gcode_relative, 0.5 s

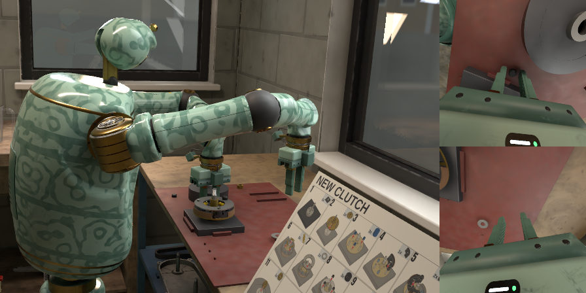R 590 -97 110, -1 0 -100, 86 51 0, 32. L 393 47 19, 0 0 -100, 96 27 0, 27. Base. Camera -57 -1375 571, 31 92 -24, 95 -30 5

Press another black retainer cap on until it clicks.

T2 G91 G1 X0.2 Y0.0 Z8.0 A0.0 B0.0 C0.0 S7.1
